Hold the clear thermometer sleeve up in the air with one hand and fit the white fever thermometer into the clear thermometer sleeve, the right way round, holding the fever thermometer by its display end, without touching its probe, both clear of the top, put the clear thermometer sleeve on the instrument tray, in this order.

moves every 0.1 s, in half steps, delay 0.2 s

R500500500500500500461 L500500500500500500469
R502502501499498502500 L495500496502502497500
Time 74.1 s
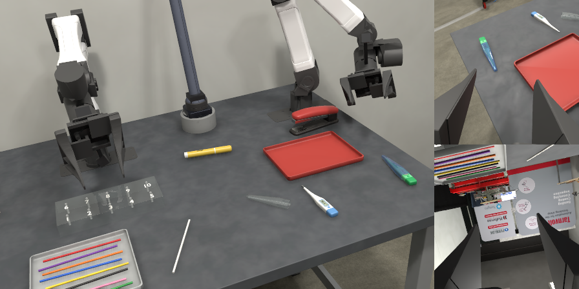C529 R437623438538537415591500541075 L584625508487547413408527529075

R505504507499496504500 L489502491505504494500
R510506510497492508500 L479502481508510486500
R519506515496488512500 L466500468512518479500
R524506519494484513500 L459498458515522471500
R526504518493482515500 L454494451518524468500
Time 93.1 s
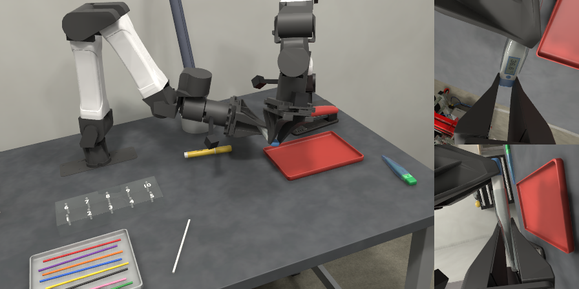C529 R523626483596526492473596492012 L522627469480593469593528524018

R475482412494540495500 L478514638556510506500
R481482427494534495500 L481512618548510504500
R486486438495528496500 L483512596539508503500
R488488450497522498500 L483510576532508502500
R493492464497516498500 L488508557522506502500
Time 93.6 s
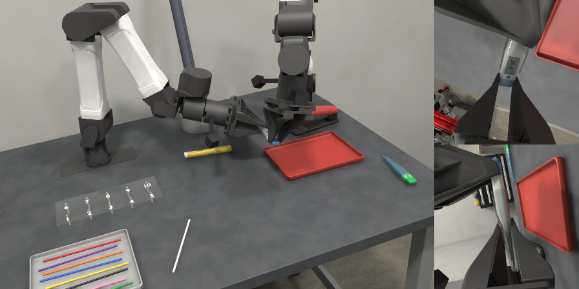C529 R523626485596526494473596492012 L523627469481593468593528525018

R496494476500510497500 L492504537513504500500
R499496489501504498500 L494502518506504499500
R502500501503500500500 L496500502500502497500
R502502507503498500500 L498498493497502498500
R501502508502496501500 L499496489494500498500
R502500501500500500500 L495498496496502499500
R500500497500502500500 L495500503500502500500
R499500494 L496500505
hold
hold
R501500498500500500522
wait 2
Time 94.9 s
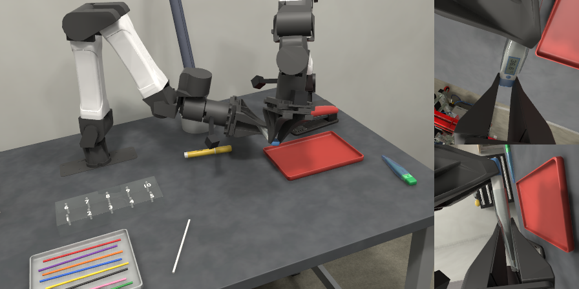C529 R523626485596526494473596493019 L523627469481593467593527524018

hold
R496500499
R487500500
R473498502499500502500
R458492502
R446486498 L499500507501504498500
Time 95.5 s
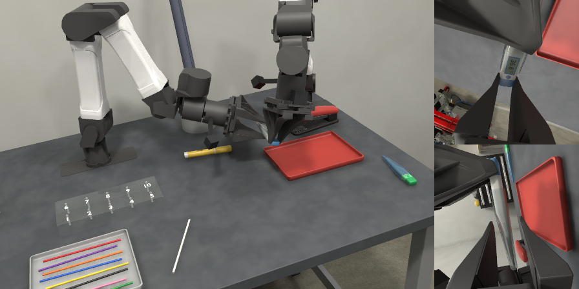C529 R522626485596527494473596493034 L523627469481593467593527524018

R434484494 L507502511501508496500
R424488486 L516500515501516493500
R416492477 L522500520497526490500
R421496474 L530500524497534488500
R436498478 L536502526497538485500
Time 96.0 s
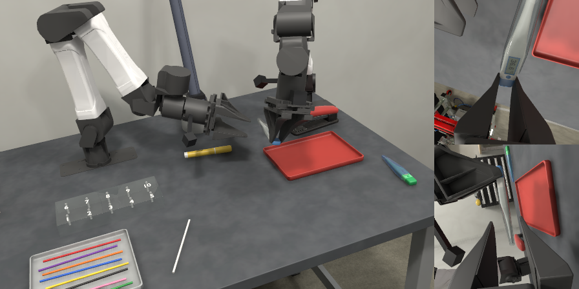C529 R506623482596526494473596492034 L525627471482593469596523514018

R457500487 L536504526497540485500
L534508524494540485500
L534514522494540485500
R496504499 L534524519494542485500
R496504499 L534534519494542485500
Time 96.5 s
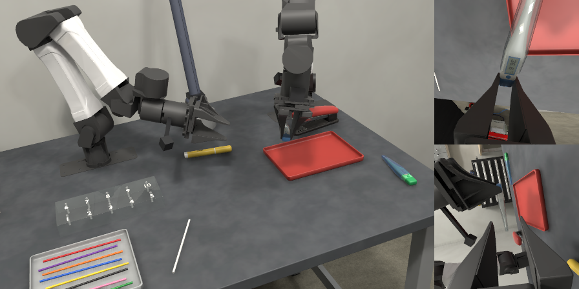C529 R500622479596526494473596492034 L532629476483594471598513488018

L537546521495542483500
L535556523495540483500
L534566522497538485500
L528568519497532488500
L520564513497524490500
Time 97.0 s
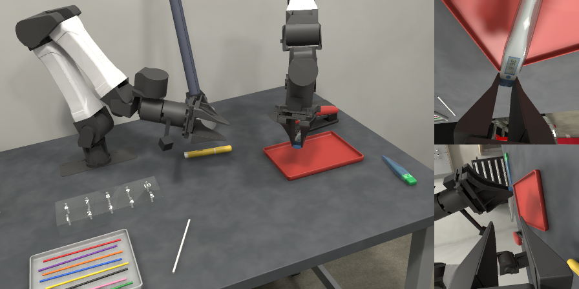C529 R499622479596526494473596492034 L539639480486595473591502458018

L512554507498516493500
L506544502500508497500
L504534501
L502524501
hold
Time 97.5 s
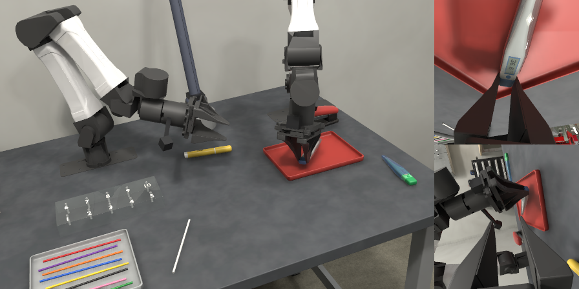C529 R499622479596526494473596492034 L541650482487596474586498448018

hold
L500500500500500500500
hold
hold
hold
L500502500500500500518
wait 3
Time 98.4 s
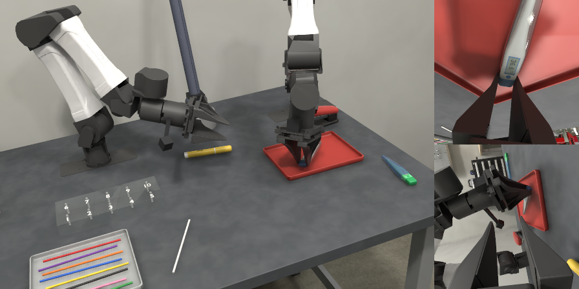C529 R499622479596526494473596492034 L541650482487596474585498448036

L500500500
L500496500
L503488500
L503472502
L502450507
L504432521
L506422538
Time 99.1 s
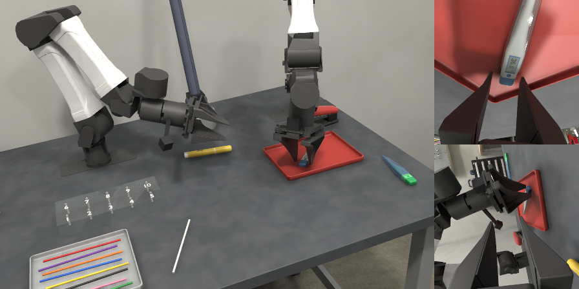C529 R499622479596526494473596492034 L541646483487596475585498448036

L508420555
L510420564
L510432559
L507446546
L506466528
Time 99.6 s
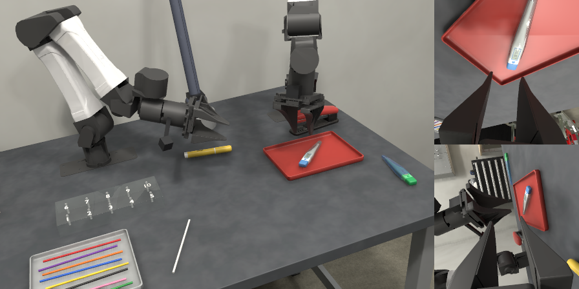C529 R499622479596526494473596492034 L542631493487596474585498448036

hold
hold
hold
hold
hold
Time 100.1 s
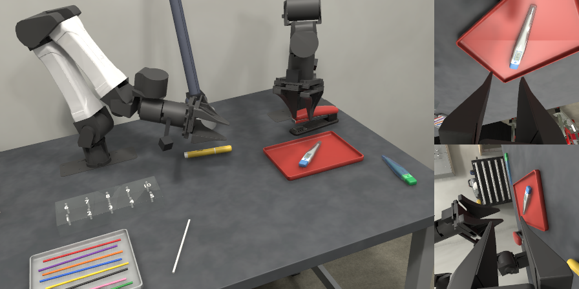C529 R499622479596526494473596492034 L543628497487596474585498448036

hold
hold
hold
hold
hold
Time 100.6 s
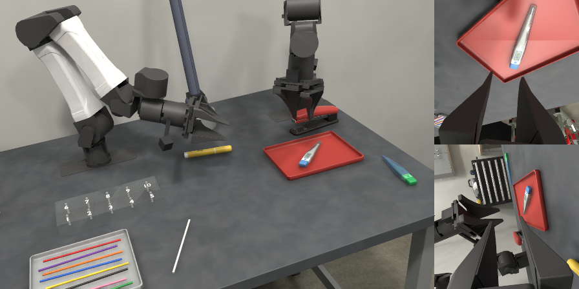C529 R499622479596526494473596492034 L543628497487596474585498448036

done
